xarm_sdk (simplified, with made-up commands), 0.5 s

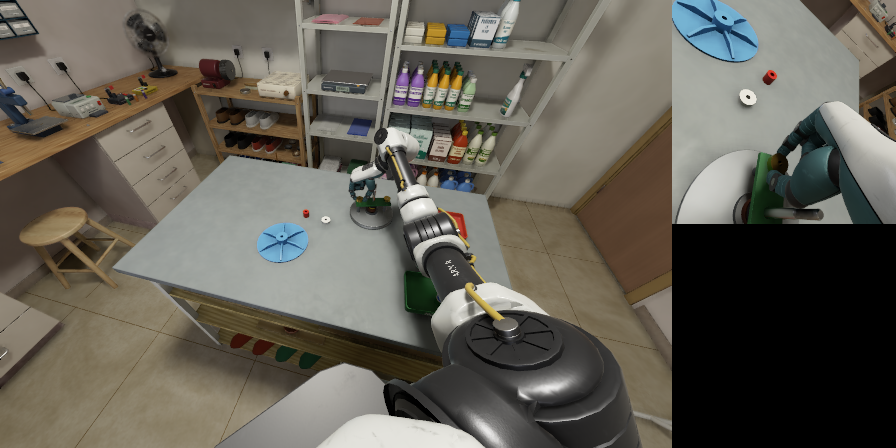R 561 -472 921, 0 0 -100, 72 69 0, 8, tips 16 30 124, 15 62 125, 7 44 63, -10 42 56, -22 41 51. Base. Head -33 45. Camera 76 -50 1459, 57 -38 -73, -54 -84 1
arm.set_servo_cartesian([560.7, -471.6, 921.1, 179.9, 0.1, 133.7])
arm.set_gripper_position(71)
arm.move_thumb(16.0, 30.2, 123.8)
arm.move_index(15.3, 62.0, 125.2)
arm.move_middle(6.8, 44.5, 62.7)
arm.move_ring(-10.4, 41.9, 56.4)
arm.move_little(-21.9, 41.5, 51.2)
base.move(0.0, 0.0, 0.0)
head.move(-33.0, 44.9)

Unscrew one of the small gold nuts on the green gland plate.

arm.set_servo_cartesian([560.8, -473.2, 923.0, 180.2, 0.1, 118.9])
arm.set_gripper_position(86)
arm.move_thumb(16.1, 27.9, 123.8)
arm.move_index(15.3, 64.3, 125.3)
arm.move_middle(6.8, 44.5, 62.6)
arm.move_ring(-10.6, 42.2, 56.2)
arm.move_little(-21.3, 41.0, 51.5)
base.move(0.1, 0.0, 0.0)
